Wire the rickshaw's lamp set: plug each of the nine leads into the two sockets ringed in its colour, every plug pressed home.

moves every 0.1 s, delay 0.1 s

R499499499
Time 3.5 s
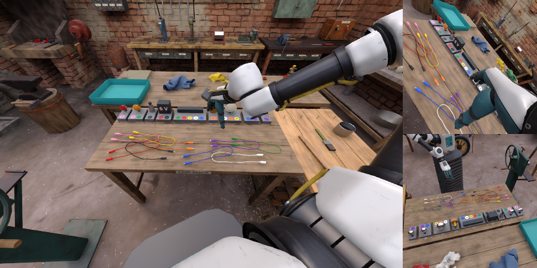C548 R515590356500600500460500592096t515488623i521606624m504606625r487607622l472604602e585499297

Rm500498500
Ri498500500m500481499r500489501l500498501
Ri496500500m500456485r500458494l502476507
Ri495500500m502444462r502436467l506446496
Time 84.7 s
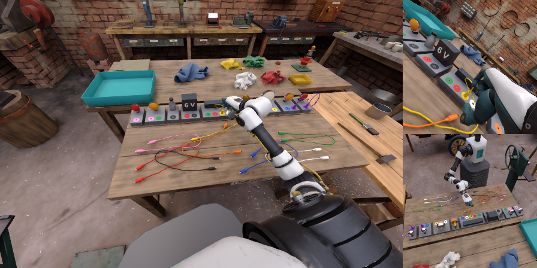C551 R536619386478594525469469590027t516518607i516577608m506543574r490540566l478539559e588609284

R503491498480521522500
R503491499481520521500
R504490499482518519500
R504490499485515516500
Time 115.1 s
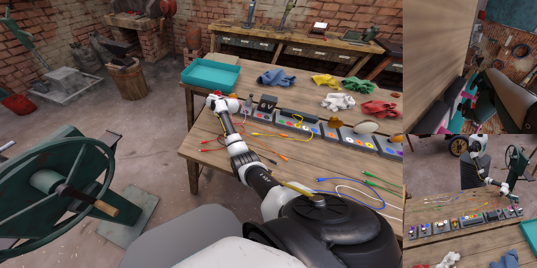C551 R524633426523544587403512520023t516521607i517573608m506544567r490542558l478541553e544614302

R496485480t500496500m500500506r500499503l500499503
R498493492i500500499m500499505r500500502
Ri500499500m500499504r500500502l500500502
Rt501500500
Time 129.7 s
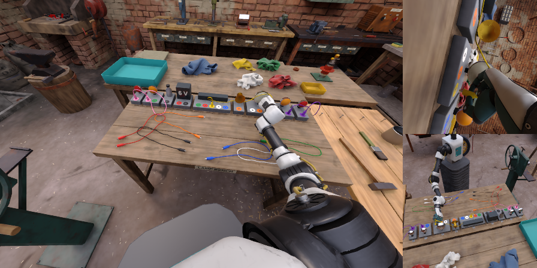C551 R609631414573546551445495583002t518534606i518557609m506545562r490543556l478542550e584607290

R499498499500493500500
R499498499500487500500
R500497498500484499500
R500497498500484499500
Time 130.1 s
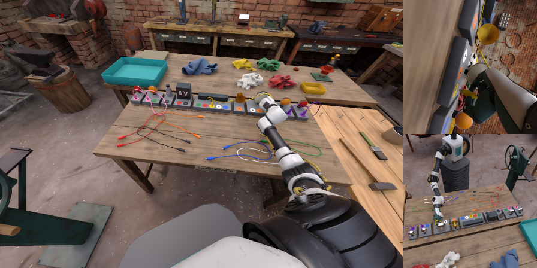C551 R609631414568546557437496578002t518534606i518557609m506545562r490543556l478542550e587606289

R501497498500485500500
R500498498499486500500
R500498498499487500500
R499498498500487500500
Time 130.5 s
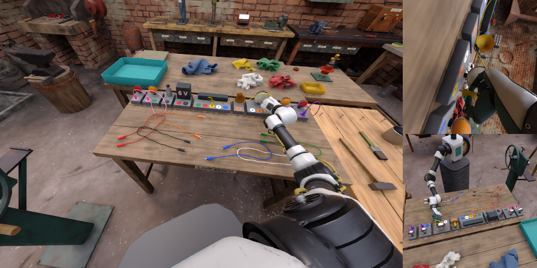C551 R608631415553546571421497561002t518534606i518557609m506545562r490543556l478542550e595599287

R500498498500488500500
R499498498499489500500t501507497i502492496
R499498498499489500500t501508496i502491495
R499498498499487500500t501510495i502490494
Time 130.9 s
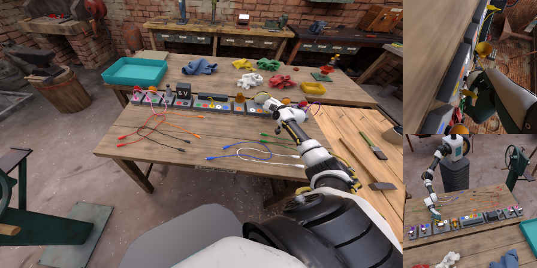C551 R609631415541546579412497547002t518534606i519557609m506545562r490543556l478542550e600592289

R499497498499485499500t501511494i502489493
R498496499500485500500t501512494i502488492
R497498500500489500500
R496500500500493500500t502509496i499490494
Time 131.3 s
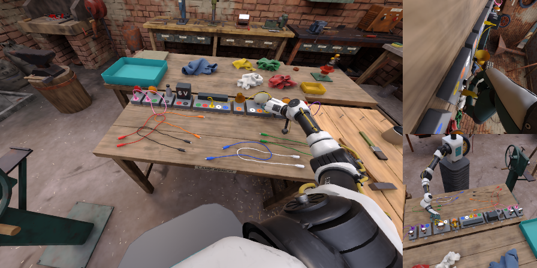C551 R608631415527546585405498531001t517534606i521557608m506545562r490543556l478542550e600588292

R496502500500496500500t502505498i498493496
R498502499i499494497
R499503498
R499503497
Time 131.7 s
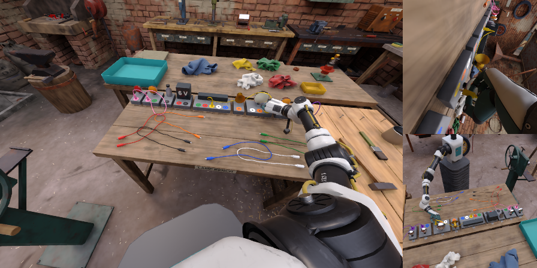C551 R607633416521546586403498525002t518534606i518557608m506545562r490543556l478542550e597588296

R499503496
R499504496
Rt501507497i501492496
Rt502508496i502491495
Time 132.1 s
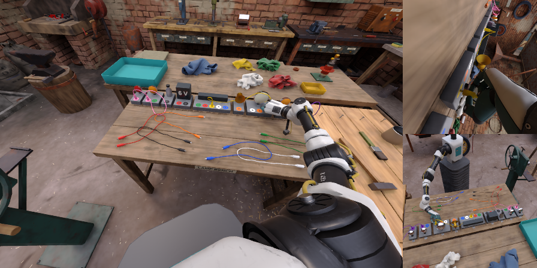C551 R607634416521546586403498525002t517534606i519557608m506545562r490543556l478542550e596589297

Rt502509496i502490494
Rt502511495i502488493
Rt502512494i502487493
Rt502515492i503484491m500500501
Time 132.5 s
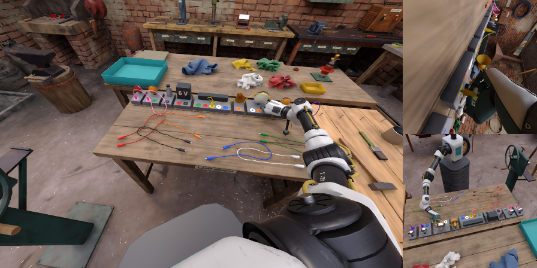C551 R608634416521546586403498525002t517534606i518557608m506545562r490543556l478542550e596588297

R500504497t503518490i504482489
R500506497
R501508498
R501509499
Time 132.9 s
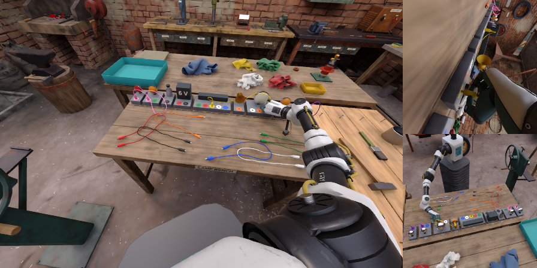C551 R608635416521546587403498524001t516535605i518557608m506545563r490543556l478542550e596589297

R499509497
R497510495
R499511493
R502512493
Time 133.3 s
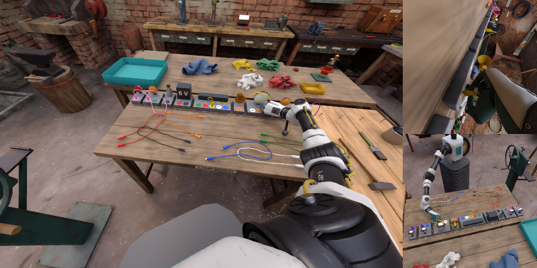C551 R608636417521545587403498525000t514536605i518557608m506545563r490543556l478542550e596589298

R504512495
R504512497
R502512498
R501511498
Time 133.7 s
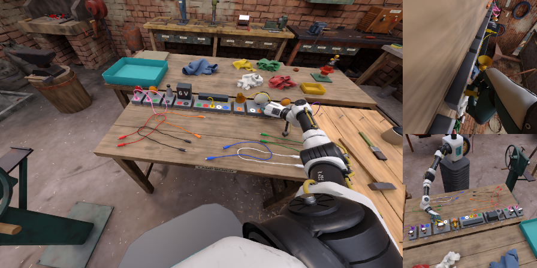C551 R608637416521545587403497524000t513536604i518558608m506545563r490543555l478542550e595589299

hold
hold
R500503498t506515493i504482489l500500501
R499498498t505506498i502492494m500499503r500499502l500500502
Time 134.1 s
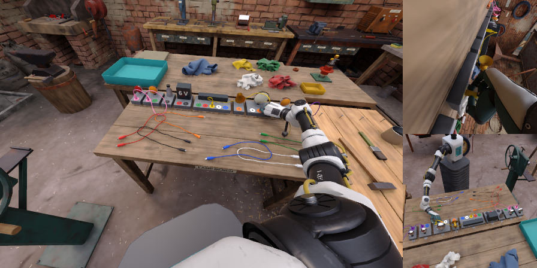C551 R608637416520546587403497524000t513536604i518558608m506545563r490543555l478542550e595589299

R499498497t503492502i499509499m500498507r500498506l501498506
R499497494t501485501i498518499m500500508r500496508l502496506
R497494489t501482502i498519500m500500506r500498508l501498506
R495487483i498512500m500500505l500499504
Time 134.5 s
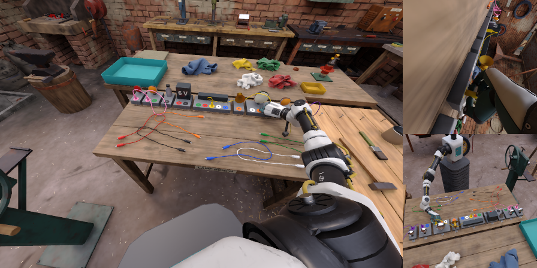C551 R607637415521546586403498525010t516529606i518565607m506543569r490541561l478540555e596589296

R493482476t500494500i499504500r500500502l500500502
R491478472t500499500m500500502r500500501
R485480477500496497500i500499500
R479484486498491493500
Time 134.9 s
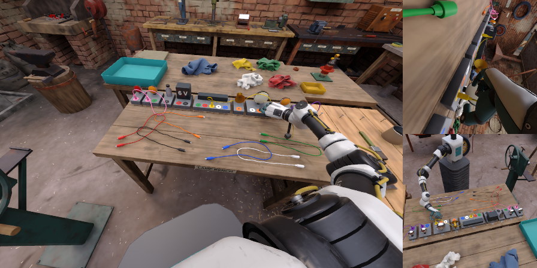C551 R605631407521546586403498525028t516517607i516577607m506543574r490540566l478539559e609580285

R474485491495486489500
R472483491493484486500
R470482490491484483500
R469482490490486482500
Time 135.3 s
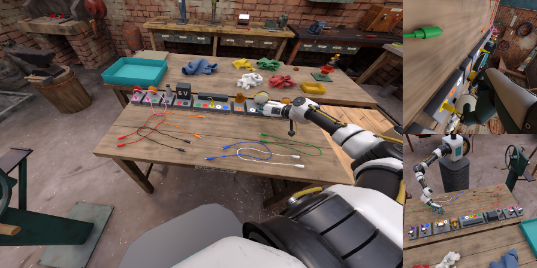C551 R594625402512549586401516505027t516517607i516576607m506543574r490540566l478539559e613567285

R469482491491491481500
R470485491494496482500
R471487491497502485500
R471488492500507489500
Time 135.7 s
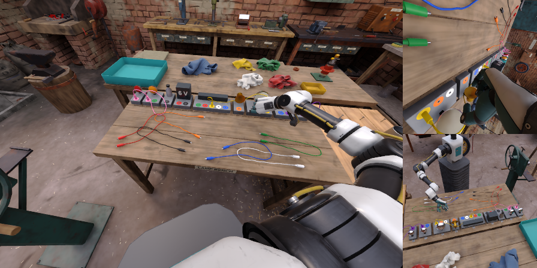C551 R583619398514555582408538491027t516517607i516576607m506543574r490540566l478539559e612570285

R472490492503512494500
R472491493506517499500
R472492493508523505500
R472493493509527510500
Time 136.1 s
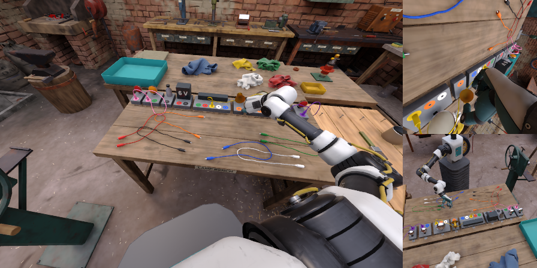C551 R572616395532551579412547506027t516517607i516576607m506543574r490540566l478539559e607584285

R474494494509528514500
R476495495509529516500
R478497496508529518500
R478497496506529518500
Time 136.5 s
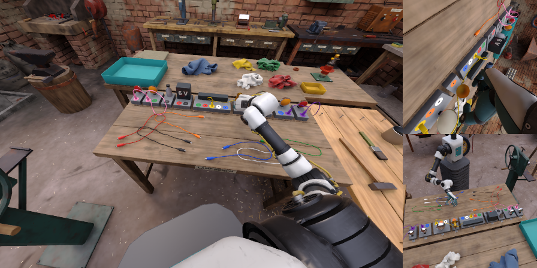C551 R562614393552551568415527545027t516517607i516576607m506543574r490540566l478539559e589609284

R479498496505530518500
R479498496504530517500
R479500496503531515500
R478500496502532513500
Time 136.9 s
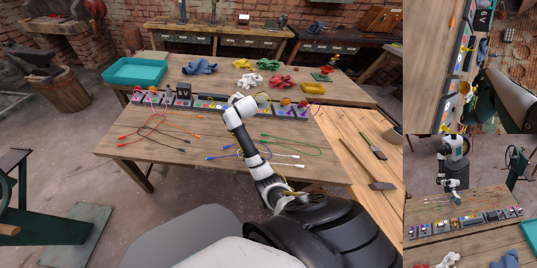C551 R553614390562564545441501581027t516517607i516576607m506543574r490540566l478539559e555623287

R475501495500532510500
R473502495499532507500
R471503495498530502500
R471504494497525498500
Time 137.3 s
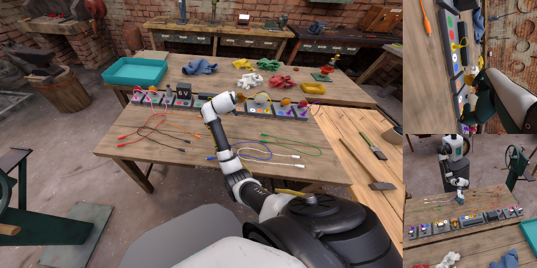C551 R545616388566573518478495597027t516517607i516576607m506543574r490540566l478539559e535621291

R473506493497515498500
R478507493498505501500
R487505494
R495501497499499501500
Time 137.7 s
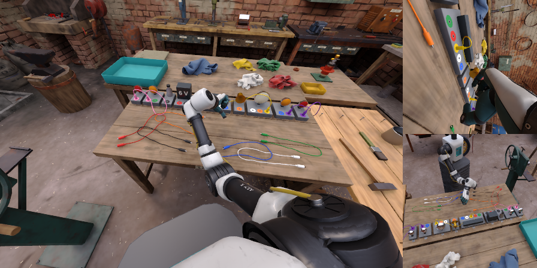C551 R534619385569573499502499600027t516517607i516576607m506543574r490540566l478539559e520617293

hold
R500498499
hold
B504507500
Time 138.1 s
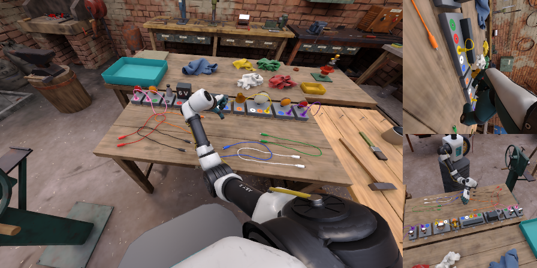C551 R533620384568573499501500600027t516517607i516576607m506543574r490540566l478539559e519617293

B510519500
B518532500
B524542500
B529549500
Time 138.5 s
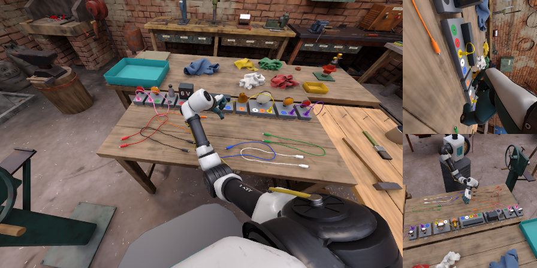C551 R531619384568574500501500600027t516517607i516576607m506543574r490540566l478539559e513617293

B529551500
B526547500
B521538500
B514525500
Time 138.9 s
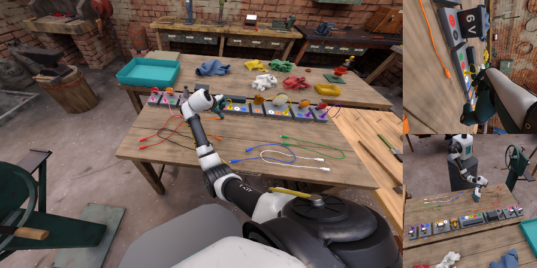C551 R533619384568573499501500600027t516517607i516576607m506543574r490540566l478539559e519617293

B506510500
hold
hold
hold
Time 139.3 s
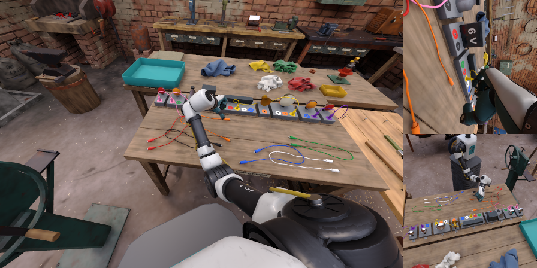C551 R534619384568573499501500600027t516517607i516576607m506543574r490540566l478539559e520617293

hold
hold
hold
R500498499
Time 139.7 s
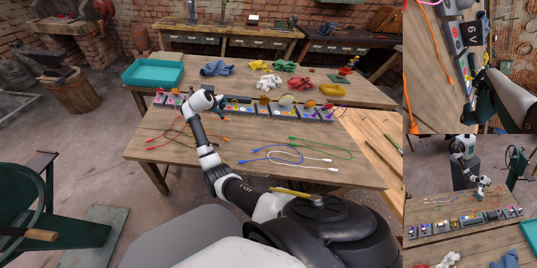C551 R533619384568573499501500600027t516517607i516576607m506543574r490540566l478539559e519617293

hold
hold
hold
R500506509500501500500
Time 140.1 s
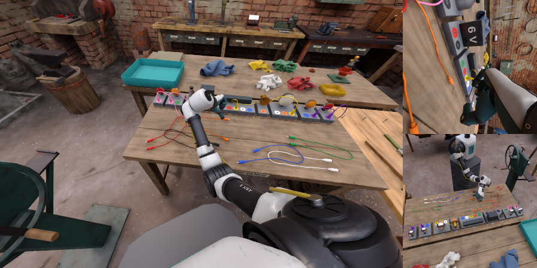C551 R533619384568573499501500600027t516517607i516576607m506543574r490540566l478539559e519617293

R501514520500503500500
R503520528500504500500
R504521530501504500500
R503517525501503500500
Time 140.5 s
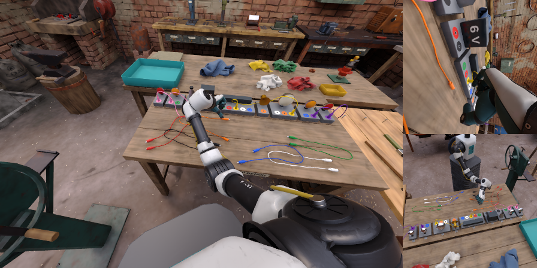C551 R534626393568573496505501600027t516517607i516576607m506543574r490540566l478539559e521612300

R502511517
R500504508
hold
hold
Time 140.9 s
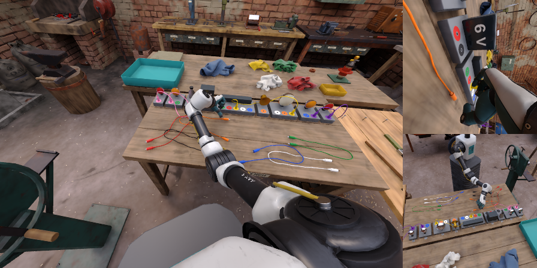C551 R534631399568573495508500600027t516517607i516576607m506543574r490540566l478539559e521609303

hold
R507508499t501505500i501495500
R514518499
R517525498i501495500
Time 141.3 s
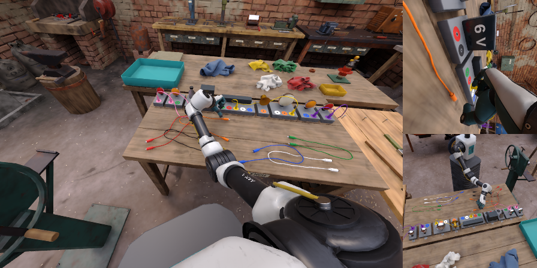C551 R536633400568573495507500600024t516520607i517574607m506543574r490540566l478539559e523611302

R515524498i500495500
R512522497i500495500
R509518497t500501499
R505512498t500503499
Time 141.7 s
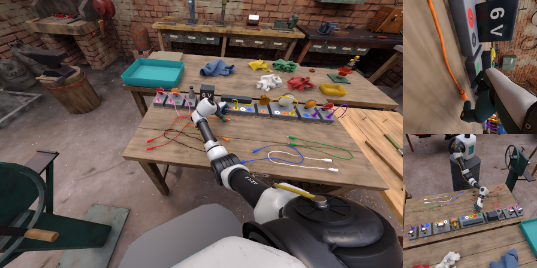C551 R542644399568573495507500600018t517523607i517568607m506543574r490540566l478539559e527613300

R503509499t500504500
Rt500501500i500498500
Rt500506498i501492497m500500498r500500498l501501499
R500499498t501512496i502488495m500500497r500500497l501500497
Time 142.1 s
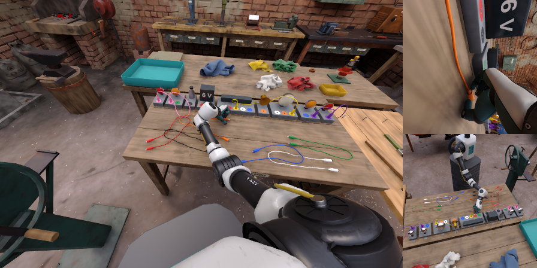C551 R543647399568573495507500600014t517526606i517566607m506543574r490540566l478539559e527614300

Rt501513496i502489495m500500497r500500497l501500497
Rt501501502i500498503m500500502r500500502l500500502
Rt500496502i499502503m500500502r500500502l500500502
Rt500498501i500500501m500500499r500501500l500501500
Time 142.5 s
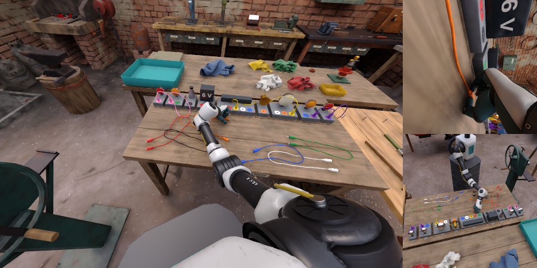C551 R543647399568573495507500600003t517533605i519559605m506543572r490540563l479539557e528614300

Rt500499499i500500499m500500497r500500497l501500497
Rt501503499i501497499m500500497r500500497
Rm500500497r500500497l501500498
Rm500500497r500500497l500500498
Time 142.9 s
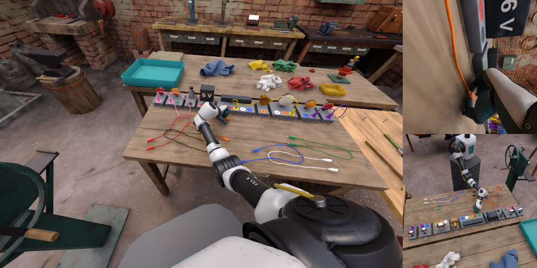C551 R543647399568573495507500600004t517532605i519558606m507543570r490540562l479539556e528614300

Rt500502500i500497500m500500497l500501498
Rm500500497r500501497l500501498
R500498498t500503499i500495499m500501498
R505493497t501507497i502492496m500501498l500501499
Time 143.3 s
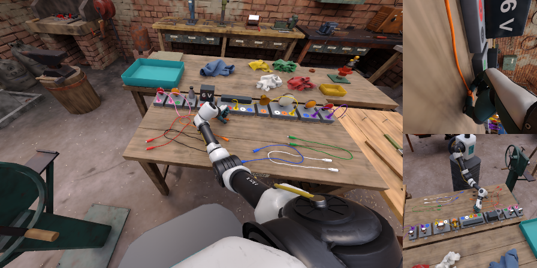C551 R543647399568573495507500600003t517533606i519558607m507543567r490540560l479540554e528614300

R511486494t501508496i502490495m500501498r500501499l500501499
R519479490500501499500t501509495i502489494r500501498l500501499
R526477486500502499500t501511495i502488494m500501498l500501498
R533479483500503500500r499501498
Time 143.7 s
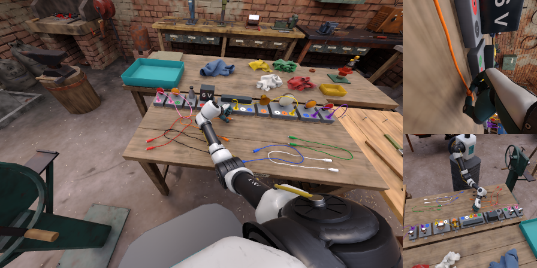C551 R548643397568573495508500600003t518533606i519558608m507545564r490542558l478541552e531616298

R538482481500504500500t501511494i501488493
R540486480500504500500
R541488481500504500500t503511495i495490493
R542489481500505500500i494490493
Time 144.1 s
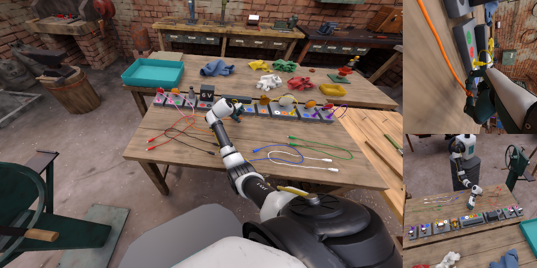C551 R562636390568573492512500599001t516535605i527555607m507545563r490542556l478542551e543619295

R541490482500506500500i494489493
R542492483500505500500t504510495i495488492
R543492484500505499500
R543493484499504499500
